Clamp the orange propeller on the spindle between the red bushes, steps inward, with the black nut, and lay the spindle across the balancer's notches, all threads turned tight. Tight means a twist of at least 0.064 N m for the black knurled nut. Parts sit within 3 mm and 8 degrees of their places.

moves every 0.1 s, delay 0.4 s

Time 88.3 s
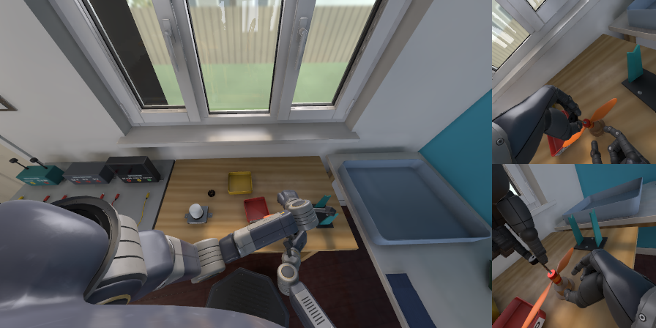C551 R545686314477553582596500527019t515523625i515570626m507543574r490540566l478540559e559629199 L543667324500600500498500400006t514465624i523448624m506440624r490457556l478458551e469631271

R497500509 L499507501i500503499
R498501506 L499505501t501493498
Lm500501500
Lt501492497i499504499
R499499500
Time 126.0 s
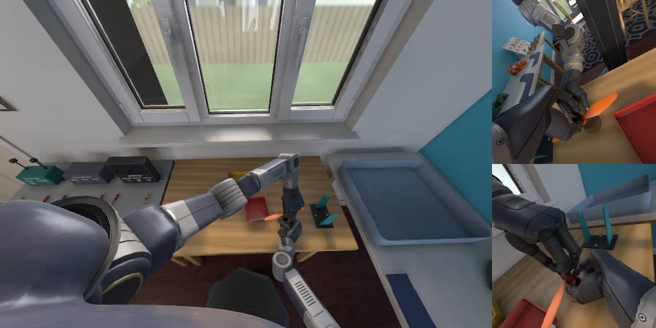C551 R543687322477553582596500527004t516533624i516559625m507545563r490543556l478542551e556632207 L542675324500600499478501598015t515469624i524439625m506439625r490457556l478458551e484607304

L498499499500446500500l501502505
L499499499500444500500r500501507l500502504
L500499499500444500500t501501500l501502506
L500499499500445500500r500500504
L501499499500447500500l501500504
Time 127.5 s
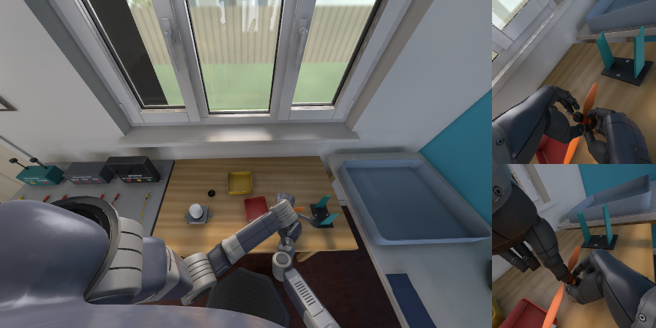C551 R543687322477553582596500527004t515533624i516559625m507545563r490543556l478542551e556632208 L542676324501600499478499402028t515475624i524432625m506432625r490460566l479461560e467633261

L501498498500444501500
L500498498499451501500
L500498498499461501500
Rt503531486i507467482 L499498498500477501500
L499498498500491500500
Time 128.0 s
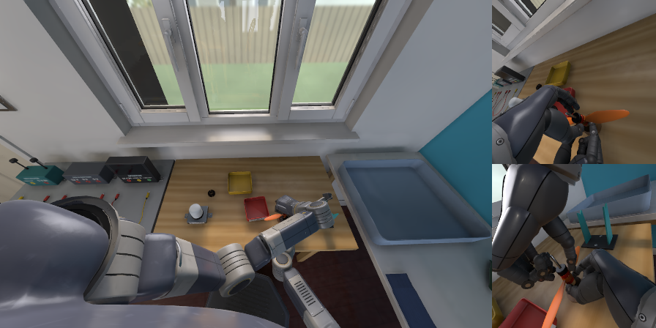C551 R543687322477553582596500527004t515533624i516559625m507545563r490543556l478542551e556632208 L542676324501600500574499433028t515475624i524432625m506432625r490460566l479461560e494620266

hold
hold
hold
L499500500501501500500t500495500i500504500m500504500
hold
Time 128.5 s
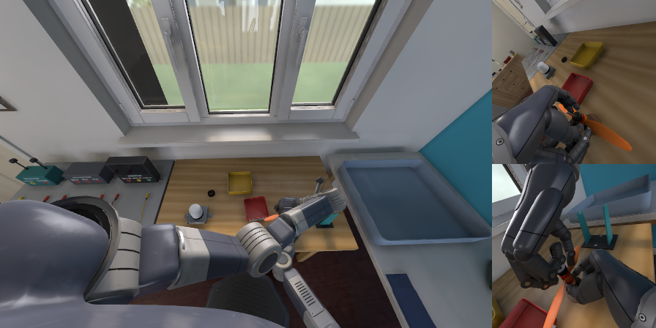C551 R543687322477553582596500527004t515533624i516559625m507545563r490543556l478542551e556632208 L542675323500600499594500466028t515475624i524432625m506432625r490460566l479461560e504610273

L499499500500501500500t500495500i500504500m500504500
L500499500500502500500t500496500i500504500m500504500
L499499500500503500500t500496500i500504500m500504500
L499500499500505500500t500498500i500504500m500499500
L499500499500510500500i499500500m501500500
L499500499500518500500t500492498i499502499m500503499r500500499l500500499e487516484
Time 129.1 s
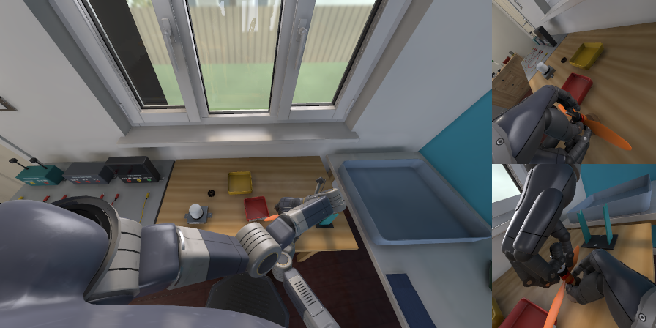C551 R543687322477553582596500527004t515533624i516559625m507545563r490543556l478542551e556632208 L543675324500600500594500465019t515470624i524436625m506436625r490460566l479461560e504610273

L498500499500533499500t501486495i499505498m500507497r500500497l501500497
L498500499500546499500t501488496
L498499499501553500500t500488496m500507497r500500497l501499497
L499499500501554500500t500487496i499505499m499507498r500500497l501500497
L499499500500554500500t500485495i499506498m499508497r500500497l500500498
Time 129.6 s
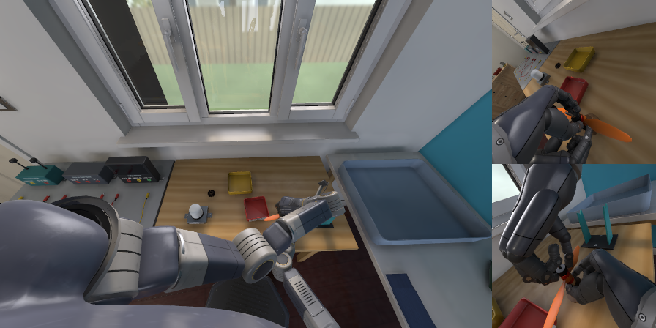C551 R543687322477553582596500527004t515533624i516559625m507545563r490543556l478542551e556632207 L543675324500600500586500449016t516469625i524438625m507437625r490460566l479461559e500614269

L499499500500554500500t500484495r500500497l500500498
L499499500501553499500t499484495m500508497r500500497l500500498
L499499501501552499500l500499498
L499499501500549499500e477503506
Rt505531486 L499499501500546499500r499499499l500499499e484501513
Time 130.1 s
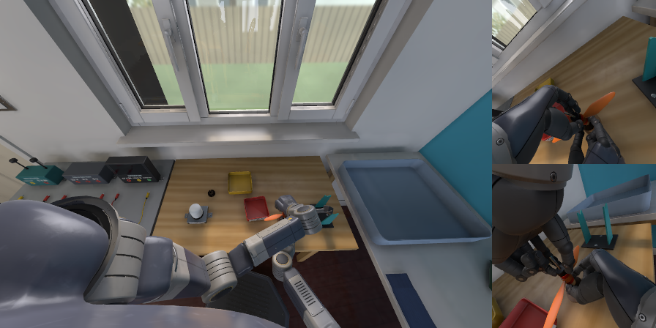C551 R543687322477553582596500527004t515533624i516559625m507545563r490543556l478542551e556632208 L543675324500600499499499400013t517467624i524440625m506438625r491460560l479461555e470632261

L500499501500546499500e491499518
L500499501500547499500e498497525
L499499501500548500500r500499499l500499499
L499500502499550500500e511491538
L500499501499553500500
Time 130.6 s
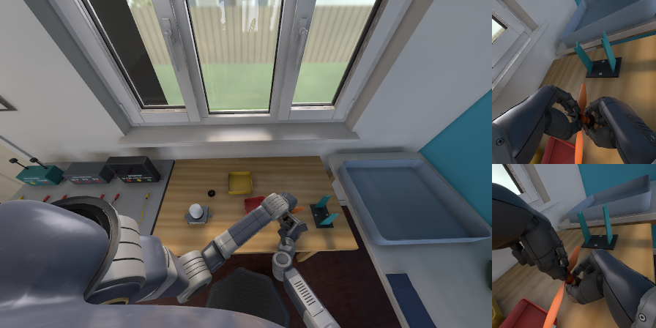C551 R543687322477553582596500527004t515533624i516559625m507545563r490543556l478542551e556632208 L543676323500600500419500441013t516467624i524440625m506438625r490460557l479460552e458634265

L499499502499554500500t499485495r500498499
L499499501499554500500
L499498501499554500500
L499498501499552500500
L499498501499544500500
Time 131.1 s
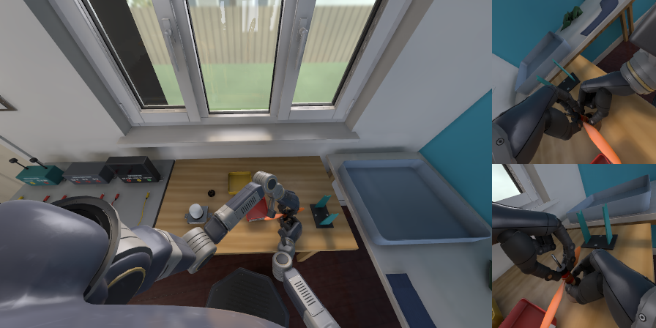C551 R543687322478553582596500527004t516533624i516559625m507545563r490543556l478542551e556632208 L543676323500600501405499531013t516467624i524440624m506438625r490459556l478459551e465628285

L499498501499532500500
L498498500500516500500
L498498500
Lt497488496i499503499m500507497
Lt497490497i499502500
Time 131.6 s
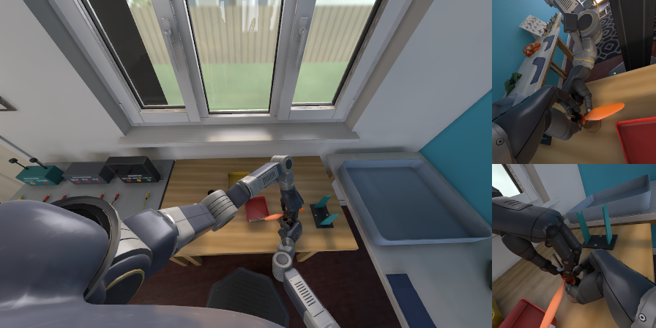C551 R543687322477553582596500527004t516533624i516559625m507545563r490543556l478542551e556632207 L543676323501600500466500594013t516467624i524440624m506438625r490457556l478459551e482611302

hold
Rt503530487 Lt498491497m500506497
Lt499496499i500501499m500503499
Lt501500500i500500499m500499500
L500499499500497500500t500501500i500498500m500498500
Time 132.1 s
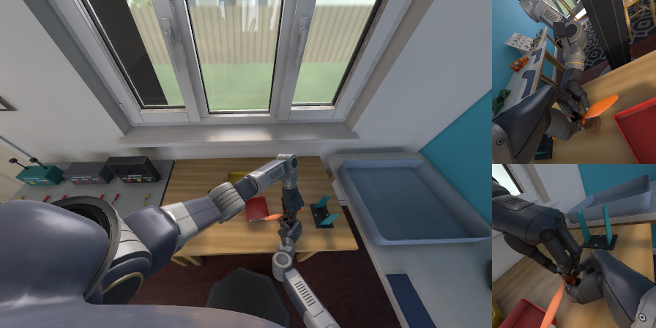C551 R543687322477553582596500527004t516533624i516559625m507545563r490543556l478542551e556632207 L543676324501600500474500597014t515468624i524439625m506437625r490457556l478459551e483610303

L499499499500492500500t500502500i500497500m500497500
L499500499500478500500t499504500i500496500m500496500
L499501499500460500500t499505499i500495500r500501502l500501502
L498500499500448500500r500502506l501502505
L498499499500444500500t500502500r500501505l500501504
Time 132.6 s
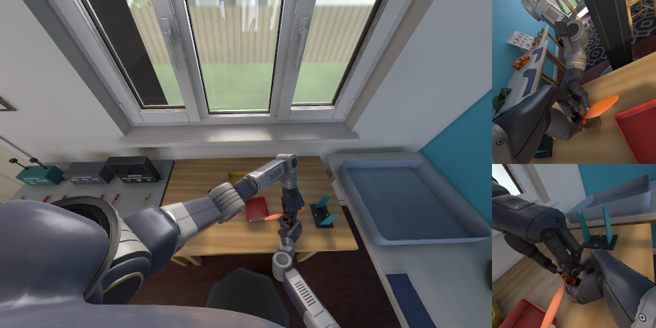C551 R543687322477553582596500527004t516533624i516559625m507545563r490543556l478542551e556632207 L543675324500600500471500596018t516470625i524438625m506436625r490457556l478459551e482610303

L499499499500443500500r500501503
L500499499500443500500r500500502l500500502
L500499499500445500500r500500502
L501499499500448499500r500500502e490510460
L501499499501451499500r500500502l500500502e499506465
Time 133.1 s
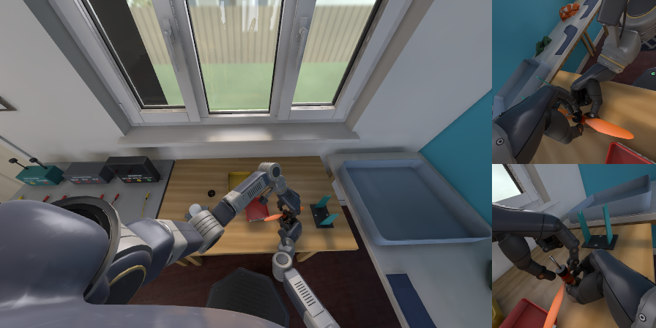C551 R543687322477553582596500527004t515533624i516559625m507545563r490543556l478542551e556632207 L543676324500600500405500532027t515475624i524432625m506432625r490459561l478460555e464629283

L500500499501453501500r500500502e503503473
L500499499500454501500e509500481
L501499499500453500500r500501501l501500501e517498485
L501500499500452500500r500501501e525496489
L501500497500449501500
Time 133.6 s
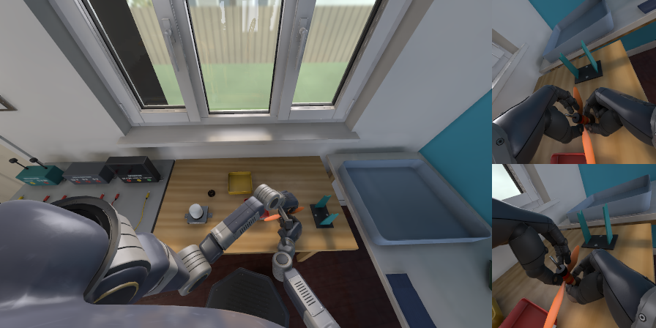C551 R543687322477553582596500527004t515533624i516559625m507545563r490543556l478542551e556632208 L542676324500600500420500440028t515475624i524432625m506432625r490459564l478460558e459634263

L502500497500446501500l500501501
L502499498500444501500
L501499498500443501500
L501499497500442501500
L501499497499443501500
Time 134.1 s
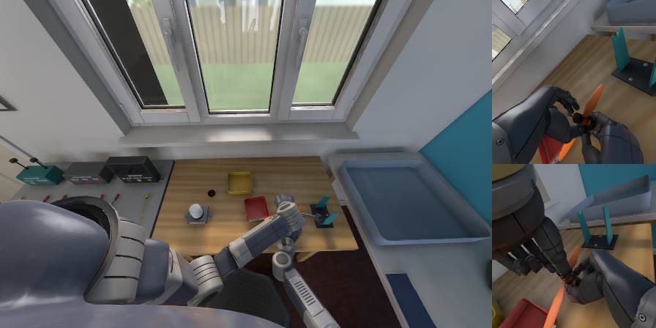C551 R543687322477553582596500527004t515533624i516559625m507545563r490543556l478542551e556632208 L542676324501600500500500400027t515475624i524432625m506432625r490460566l479461559e473631259

L501498498499448501500
L500497498500457500500
L499497498500472500500
L499498499500488500500
L499499499500497500500
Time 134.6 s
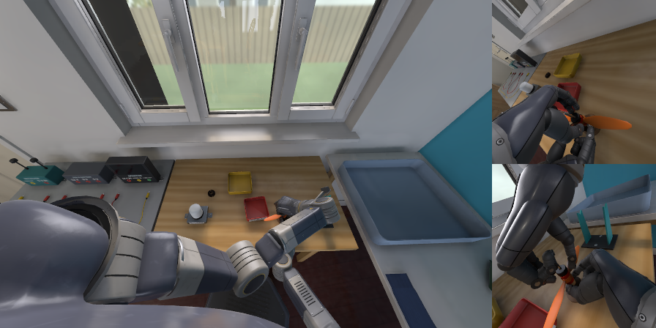C551 R543687322477553582596500527004t515533624i516559625m507545563r490543556l478542551e556632208 L542676324500600500587500450027t515475624i524432625m506432625r490460566l479461560e501614268

hold
L499499499
Lt500497500i500501500m500503500
Lt500495500i500503500m500505500
L498500499
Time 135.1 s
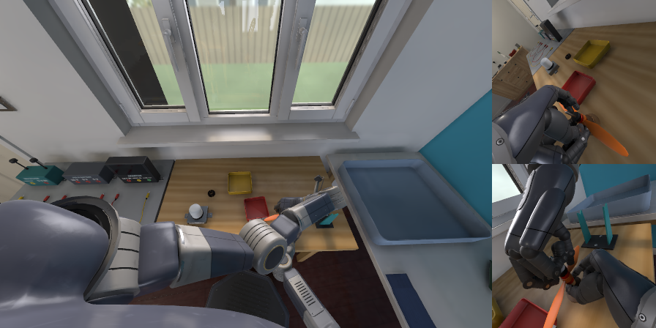C551 R543687322477553582596500527004t515533624i516559625m507545563r490543556l478542551e556632208 L543676324500600500597500474027t515475624i524432625m506432625r490460566l479461560e506606274

L498500499499501500500t500496500i500503500m500505500
Lt500496500i500503500m500505500
L499499499500503500500t500501500i500503501m501500500
L499499499500505500500i500503501m500499500
L499500499500510499500i500504500
L499500499500517499500i500507500
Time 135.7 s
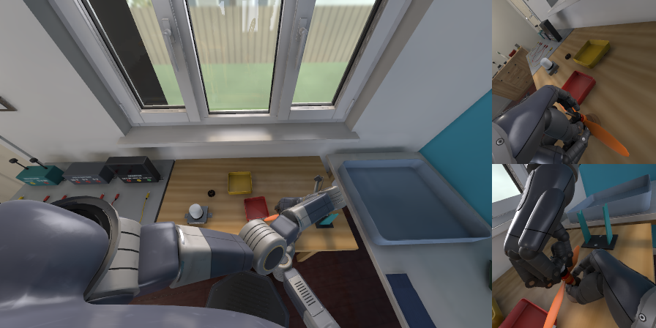C551 R543687322477553582596500527004t515533624i516559625m507545563r490543556l478542551e556632208 L542676324500600499596500473018t515470624i524436625m506437625r490460566l479461560e506606274

L498500499501532500500t500499500i500502500m500501500e477528474
L498500499501546500500t500493499i499503499m500504499l500499499
L498499499500553500500t501488497i499504498m500506498r500500497l501500497
Rt505532486 L499499500500555500500t501484495i498507497m500507497l501500497
L499499500500556499500t500484495i498508497m500508496r500500497l501499497
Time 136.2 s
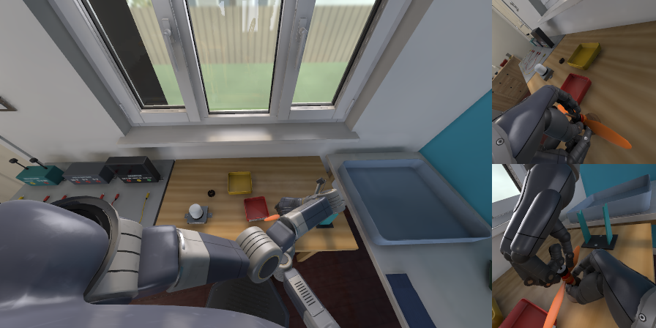C551 R543687322477553582596500527004t515533624i516559625m507545563r490543556l478542551e556632207 L542676324501600499588499453017t515471624i524441626m506437626r490460566l479461560e500615266

L499499500501556499500r500500497l501500497
L499499500501555499500r500500497l500500498
L498499500500553499500i499507497r500500497l500500498
L498499500500550499500r500500497l500500498e472506506
L499499501501547499500e481503512
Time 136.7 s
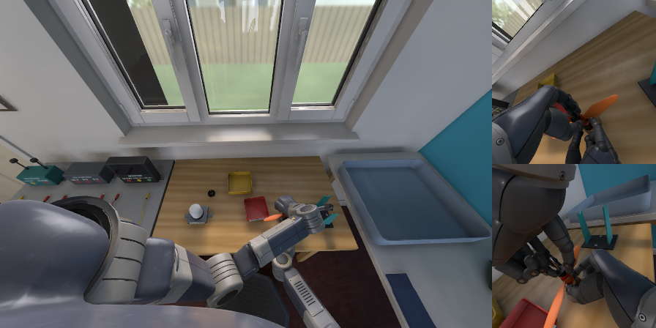C551 R543687322477553582596500527004t515533624i516559625m507545563r490543556l478542551e556632208 L543676323500600499507499400013t516468624i523442625m507438625r490460562l479460556e472631259

L499499501500546499500t499485495r500499498l500499498e489501516
L499499501500546499500e497499522
L499499501500547499500e502496529
L499499501500549500500i499506498m499508497r499499499l500499499
L499499502499551500500
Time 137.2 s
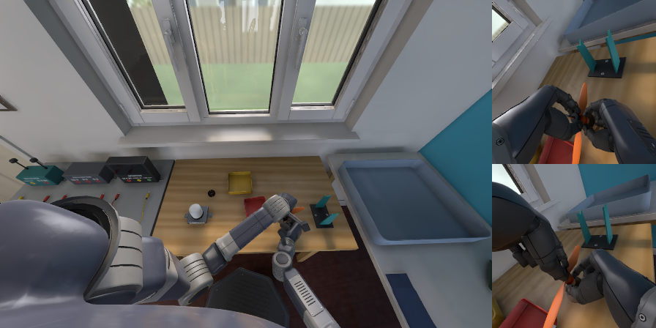C551 R543687322477553582596500527004t515533624i516559625m507545563r490543556l478542551e556632208 L543676323500600500423500436013t516468624i523442625m507439625r491460558l479461553e459634263

L499499502499554499500
L499498502499555499500r500498499
L499498501499555500500
L499498501500554500500
L499498501500547500500
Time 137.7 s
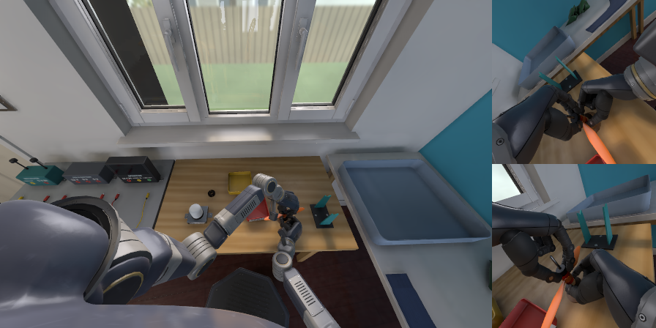C551 R543687322478553582596500527004t515533624i516559625m507545563r490543556l478542551e556632208 L543676323499600500401499513013t516468624i523442625m506439625r490459557l478459551e463631276

L499497501499537500500
L498497501499522500500
hold
hold
hold
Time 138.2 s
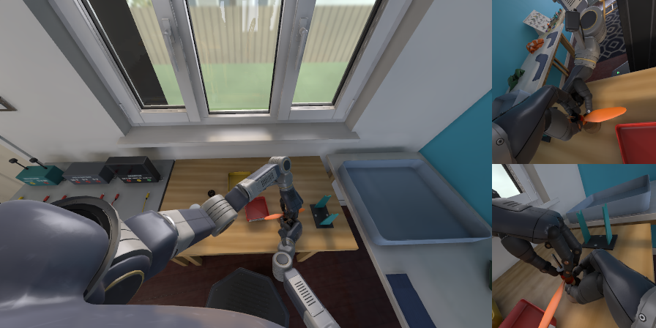C551 R543687322478553582596500527004t516533624i516559625m507545563r490543556l478542551e556632207 L543676323501600500462500593013t516468624i524442625m506439625r490457556l478459551e482612300

Lt498485495i499505498l500499500
hold
Lt499490497i499504499m500505498
Lt500498500i500501500m500502500l500501500
L500499499500498500500t500501500i500499500m500499500
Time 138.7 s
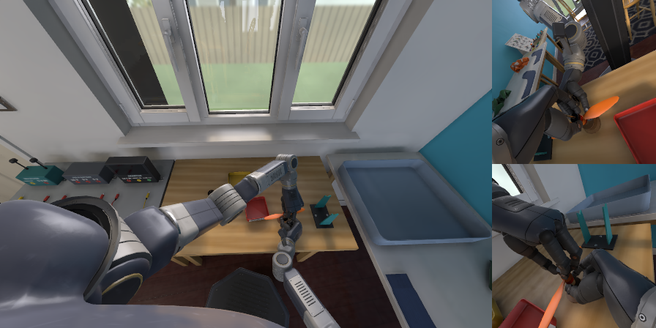C551 R543687322478553582596500527004t516533624i516559625m507545563r490543556l478542551e556632207 L542676323501600500474501597013t516468624i524442625m506438625r490457556l478459551e483610302

L500499499500495500500t500502500i500498500m500498500
L499499499500486500500t500503500i500497500m500497500
L499500499500468500500t500505500i500493500m500495500r500501501l501500501
L498501499500453501500i500492500r500502504l501501504
L498500499500446501500t499502500i500495500r500501503l501501503
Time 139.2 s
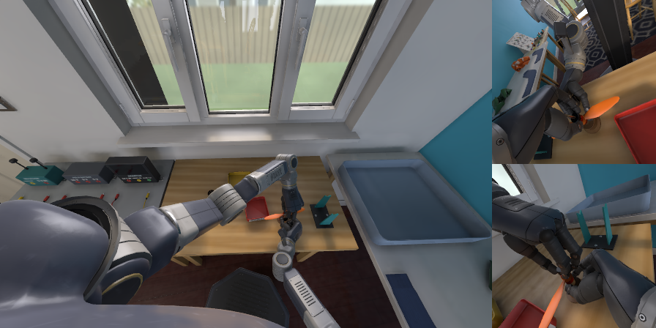C551 R543687322477553582596500527004t516533624i516559625m507545563r490543556l478542551e556632207 L542676323500600499471501596017t516470624i524440625m506437625r490457556l478459551e483611301

L499499499500444500500r500501506l501501505
L499499499500443500500
L499499499500444500500l500501504
L500499499501447500500r500500502
L501499499501449500500r500500502e493508464
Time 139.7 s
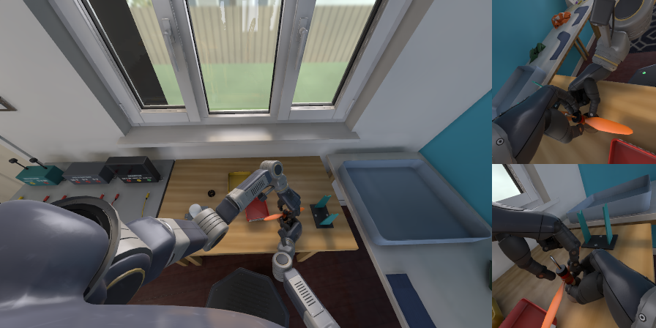C551 R543687322477553582596500527004t515533624i516559625m507545563r490543556l478542551e556632207 L543676323500600500414500552028t515475624i524432625m506432626r490458559l478460554e470625289

L501499499500451500500r500500502l500500501e501504469
L500500498500454500500e505501477
L500499499501454500500r500501501e512499483
L501500499500452501500e522497485
L501500498500451501500
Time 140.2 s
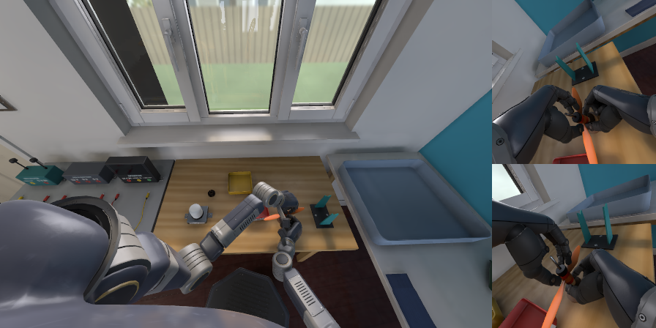C551 R543687322477553582596500527004t515533624i516559625m507545563r490543556l478542551e556632208 L542676324500600499415500447028t515475624i524432625m506432626r490459565l478461559e459634264

L501500497500448501500
L501500498500444501500e550484498
L501499498500443501500
L502499497499443501500
L501499498499443501500
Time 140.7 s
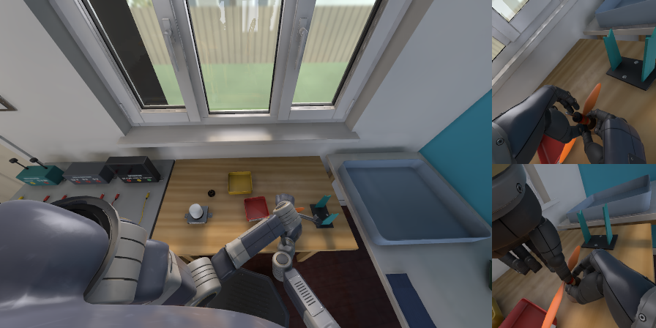C551 R543687322477553582596500527004t515533624i516559625m507545563r490543556l478542551e556632208 L542676324501600499490500401028t515475624i524432625m506432626r490460566l478461559e471632258

L500498498499444501500
L500498498500453501500
L500497498500464501500
L499498498500479500500
hold
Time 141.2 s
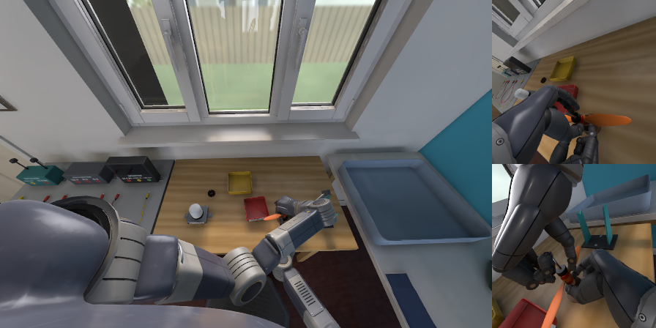C551 R543687322477553582596500527004t515533624i516559625m507545563r490543556l478542551e556632208 L542676324501600499576499435028t515475624i524432625m506432626r490460566l478461559e494620261

hold
Rt503532486
hold
hold
hold
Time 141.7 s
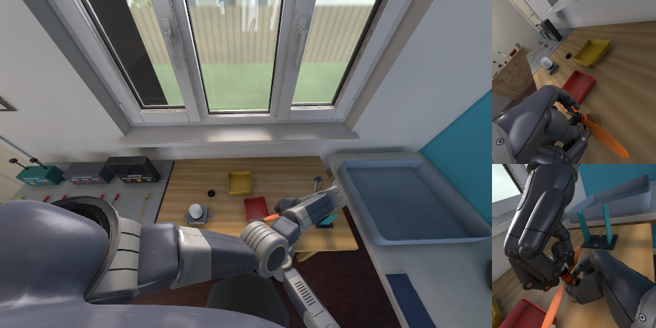C551 R543687322477553582596500527004t515533624i516559625m507545563r490543556l478542551e556632208 L542676323500600500597500474028t515475624i524432625m506432626r490460566l478461559e507606272

hold
Lt500495500i500505500m500505500
hold
L499500500500501500500t500495500i500505500m500506500
L499500500500502500500t500496500i500505500m500506500
L499499499500503500500t500496500i500505500m500501500
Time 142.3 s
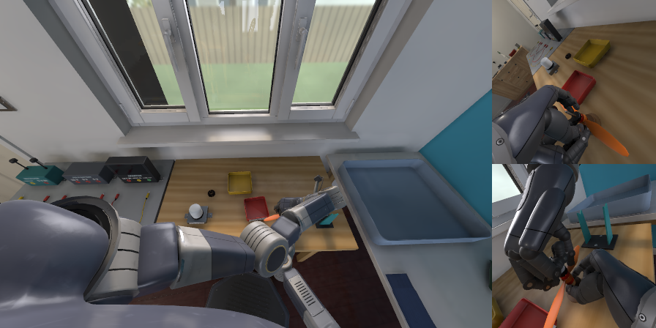C551 R543687322477553582596500527004t514533624i516559625m507545563r490543556l478542551e556632208 L542676323500600500597500474027t515475624i524432625m506432626r490460566l478461559e507606273

L499499499500505500500t500500499i500505500
L499500499500510500500t500495498i499502499m500504498
L499500499501518500500t501488497i499504498m500508497r500499498l501500498
L499499499501533499500t501486496i499505498r500500497
L498499499500547499500t501488497r500500497l501499497
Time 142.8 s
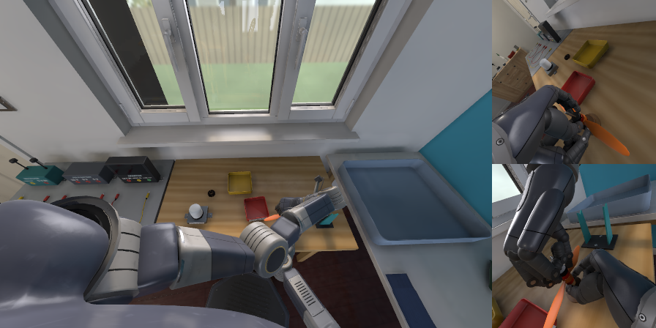C551 R543687322477553582596500527004t514533624i516559625m507545563r490543556l478542551e556632208 L542676323500600500596500470016t515470625i524439626m506437626r490460566l478461559e506607271

L498499499500554500500t500488496i499506498r500500497e452538473
L499499500500556500500t500487496m500507497r500500497l501500498
L499499501500556500500t500485496i498507498m500508497r500500497l500500498
L499499500501555500500t500484494i498508497m500509496r500500497l500500498
L499499499501554499500l500500498
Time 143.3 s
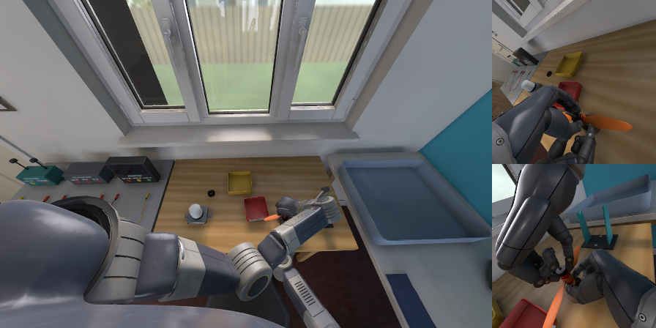C551 R543687322477553582596500527004t515533624i516559625m507545563r490543556l478542551e556632208 L542676323500600499563499422014t516468624i524439625m506439625r490460563l479460557e490623259

L499499500500553499500r500499497l500499498
L500499500500550500500t500483495l500499498e473505510
L500499500500547500500e481502515
L499499500500546499500i499507498m499508497r499499499l500499499e490501517
L500499500500547499500e497499521
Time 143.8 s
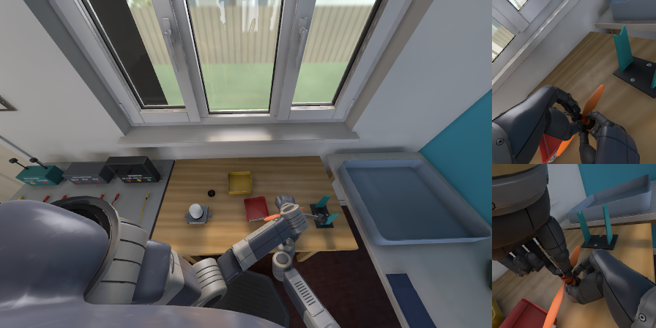C551 R543687322477553582596500527004t515533624i516559625m507545563r490543556l478542551e556632208 L542676323500600500465500406013t516468624i524440625m507439625r490460559l479460553e465633257

L500499500500547499500e504496528
L499499500500549500500r500499499
L499499500500552500500
L500499500499555500500
L500499500499556500500
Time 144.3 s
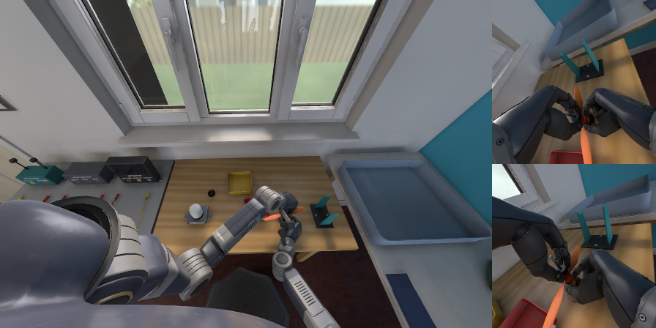C551 R543687322477553582596500527004t515533624i516559625m507545563r490543556l478542551e556632208 L543676323500600500409500460013t515468624i524440625m506439625r490458557l478459551e460634265

L499499500500556500500
L499498499500554500500
L499498499499546500500
L500498499499536501500
L500498499500521501500
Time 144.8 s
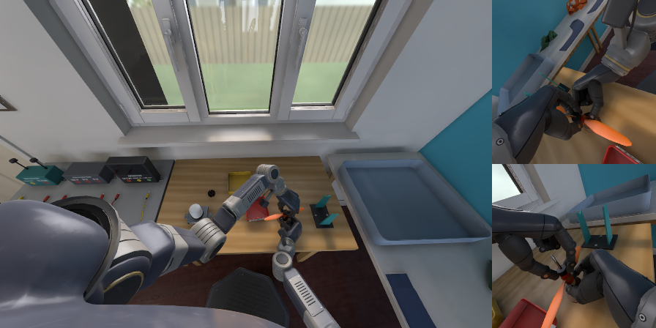C551 R543687322477553582596500527004t515533624i516559625m507545563r490543556l478542551e556632208 L543676323500600500415500553013t515468624i524440625m506439625r490458556l478458551e470626285

hold
hold
hold
Lt500492498i499504499m500504499
L500499499500499500500t500499500i500501500m500501500
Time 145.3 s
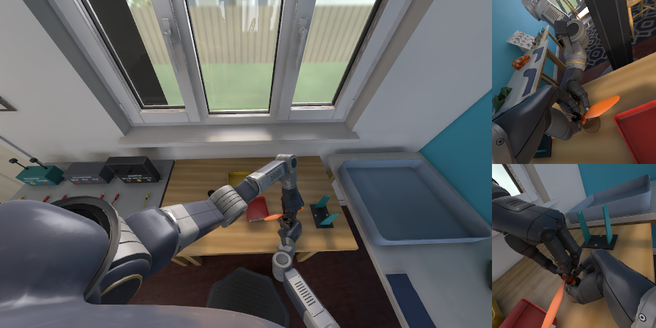C551 R543687322477553582596500527004t515533624i516559625m507545563r490543556l478542551e556632207 L542676323500600500474500597013t515468624i524440625m506439625r490458556l478458551e484610301

L500500499500495500500t500501500i500498500m500499500
L499500499500489500500t500502500i500497500m500497500
L499500499500472500500t500503500i500496500m500496500
Rt505532485i507468483 L499500499501455500500t499505500i500494500m500494500r500501502l500501501
L498500499500447500500r500503503l500502504
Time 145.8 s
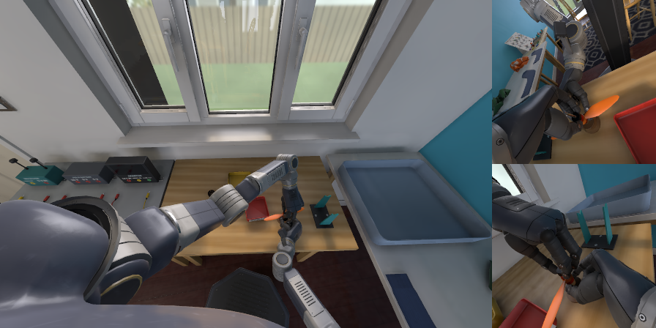C551 R543687322477553582596500527004t515533624i516559625m507545563r490543556l478542551e556632207 L543676323500600500473500596015t516469625i524439626m506439626r490458556l478458551e484611300

L498499499500444500500r500501506l500501503
L499499499500443500500r500501504l501501506
L500499499500443500500r500500503
L500499499501446500500r500500502l501501504
L501499499501449500500r500500502e490508464
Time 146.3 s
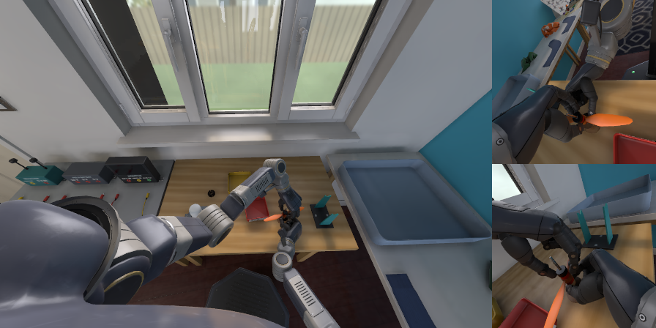C551 R543687322477553582596500527004t515533624i516559625m507545563r490543556l478542551e556632207 L543676323500600500417500555028t515475625i524432626m506432626r490460559l478460554e469627284

L501499499501452499500r500500502e499504468
L500499499500453500500r500500502e503502475
L500499499500454500500r500500502e510499482
L501500499500453500500e521497483
L501501498500451501500
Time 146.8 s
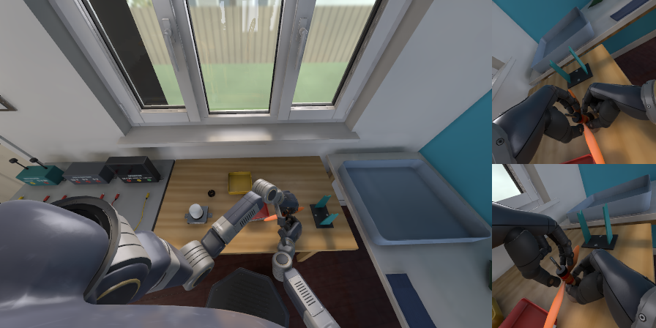C551 R543687322477553582596500527004t515533624i516559625m507545563r490543556l478542551e556632208 L543676324500600500409500458029t515475625i524431626m506432626r490460564l479461559e460634263

L501501497500448501500
L501499498500445501500e548484496
L501499498500443501500
L501499497499442501500
L501499498499442501500
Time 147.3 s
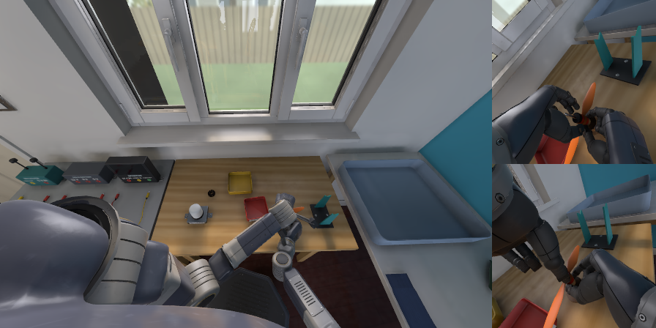C551 R543687322477553582596500527004t515533624i516559625m507545563r490543556l478542551e556632208 L542676324501600499466500406029t515475625i524431626m506432626r490460566l479461559e467633256

L501499498500444501500
L500498498500451501500
L499497499500461500500
L499498499500476500500
hold
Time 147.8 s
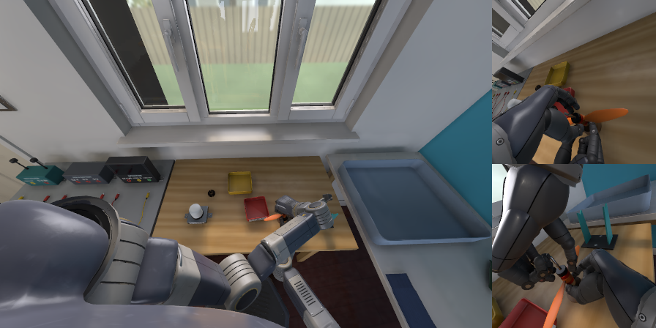C551 R543687322477553582596500527004t515533624i516559625m507545563r490543556l478542551e556632208 L542676324501600500566499425029t515475625i524431626m506432626r490460566l479461559e495620259

hold
hold
L499499499t500494500i500506500m501506500
L498499499
L498499499500501499500t500494500i499506500m500506500
